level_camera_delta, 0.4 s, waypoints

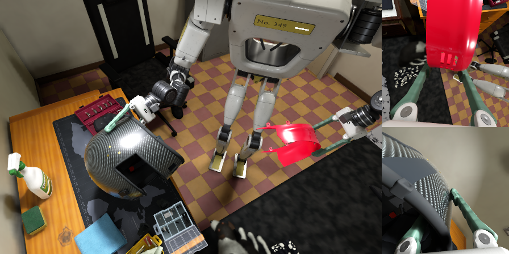R -250 685 476, -70 16 -70, -46 -85 27, 28. L 473 695 463, -53 85 -1, -13 -7 99, 72. Camera 1022, 3 80 60, 100 -4 0

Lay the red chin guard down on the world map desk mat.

R442527525503517508472 L501499501500500500494
